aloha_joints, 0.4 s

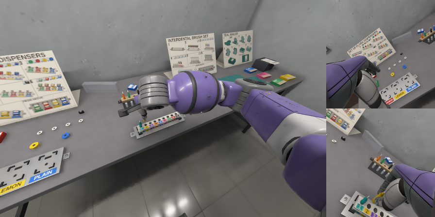R joints 100 42 -73 128 38 -93 77, 501 -92 95, 6 0 -100, 100 -1 6, 0, tips 15 37 123, 16 58 125, 6 44 63, -10 42 56. L joints 123 93 -46 125 96 -95 33, 379 358 322, 0 0 -100, -100 0 0, 96, tips 15 12 123, 21 -106 124, 4 -106 125, -13 -107 122. Torso joints 338. Base. Head -25 45. Camera 185 -35 441, 64 -31 -70, -43 -90 0
[2.140, 1.624, -0.803, 2.182, 1.669, -1.653, 0.576, 1.00, 0.015, 0.012, 0.123, 0.021, -0.106, 0.124, 0.004, -0.106, 0.125, -0.013, -0.107, 0.122, 1.740, 0.741, -1.266, 2.228, 0.658, -1.628, 1.337, 0.00, 0.015, 0.037, 0.123, 0.016, 0.058, 0.125, 0.006, 0.044, 0.063, -0.010, 0.042, 0.056, 0.338, 0.000, 0.000, 0.000, -0.445, 0.778]

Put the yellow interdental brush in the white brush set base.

[2.141, 1.623, -0.802, 2.182, 1.669, -1.655, 0.576, 1.00, 0.015, 0.012, 0.123, 0.021, -0.106, 0.124, 0.004, -0.106, 0.125, -0.013, -0.107, 0.122, 1.708, 0.745, -1.286, 2.234, 0.625, -1.616, 1.350, 0.00, 0.016, 0.049, 0.119, 0.018, 0.046, 0.120, 0.006, 0.044, 0.063, -0.010, 0.042, 0.056, 0.337, 0.000, 0.000, 0.000, -0.443, 0.777]
